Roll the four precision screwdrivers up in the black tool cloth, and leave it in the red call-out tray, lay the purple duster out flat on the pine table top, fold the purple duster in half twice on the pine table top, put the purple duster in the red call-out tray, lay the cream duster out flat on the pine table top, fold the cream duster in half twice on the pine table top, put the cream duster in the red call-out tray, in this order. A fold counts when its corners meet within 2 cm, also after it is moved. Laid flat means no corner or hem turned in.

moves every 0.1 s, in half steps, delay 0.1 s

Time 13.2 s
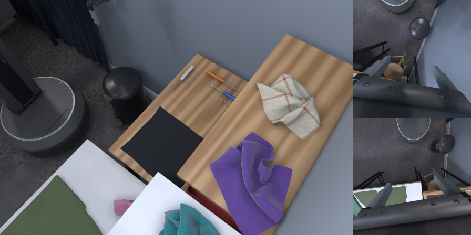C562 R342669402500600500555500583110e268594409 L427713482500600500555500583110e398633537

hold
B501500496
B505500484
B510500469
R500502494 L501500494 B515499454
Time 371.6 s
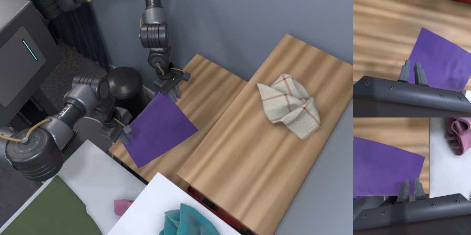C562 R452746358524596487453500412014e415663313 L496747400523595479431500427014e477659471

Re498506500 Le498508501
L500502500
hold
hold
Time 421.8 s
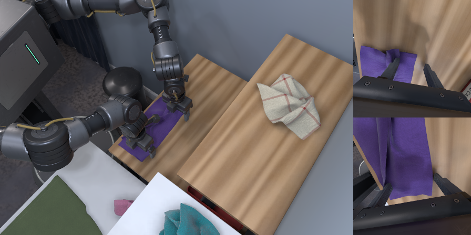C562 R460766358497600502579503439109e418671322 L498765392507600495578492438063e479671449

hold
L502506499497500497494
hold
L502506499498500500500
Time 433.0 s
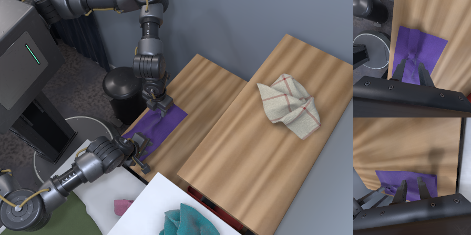C562 R468759355531587540446550432027e401693287 L478757392499600501579502438028e478665447

L500498500500500500494
R500498500498500500494
L500500500500500500494
R500500502500500500495
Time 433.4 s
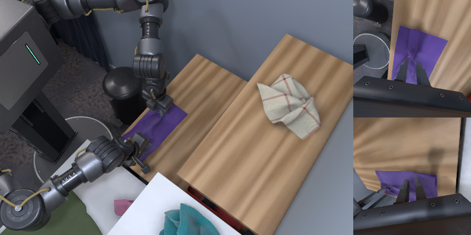C562 R468759355531587539447550432015e401693287 L478757392499600501579502438016e478665447

L500500500500500500494
R500500500500500500497
L500498500500500500497
R500500500500500500497 L500498500
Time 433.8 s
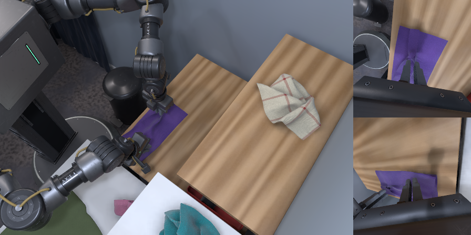C562 R468759355531587539446550432005e401693287 L478757392499600501579502438004e478665447

L500498500500500500497
hold
hold
R500506506 L484508492
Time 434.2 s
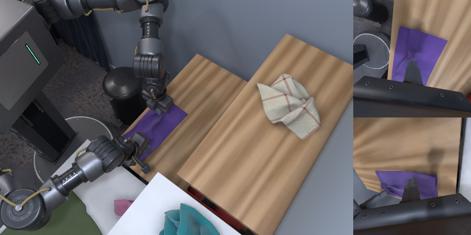C562 R468759355531587539446550432000e401693287 L478756392499600501579502438000e478665447

R501514513 L469516482498500500500
R502518517e509502513 L464520479499500498500
R503516513e506504510 L469518482499500498500
R502512509 L476516488
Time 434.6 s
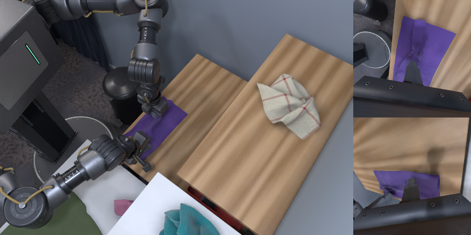C562 R468762358531587539446550432000e402694289 L473759388500600501579501438000e477667444

R501512504 L485516494
R500510502 L490516498
R500510502 L494518499
R500508502 L496516499
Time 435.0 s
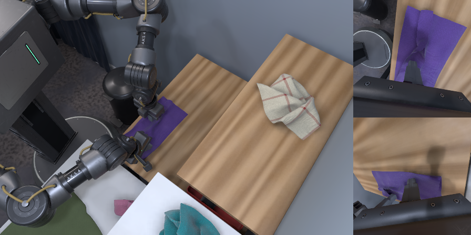C562 R469764358531587539446550432000e403696290 L470763387500600500579500438000e477670442

R500506500 L496514501
L498510501
R500504500 Le500496500
hold
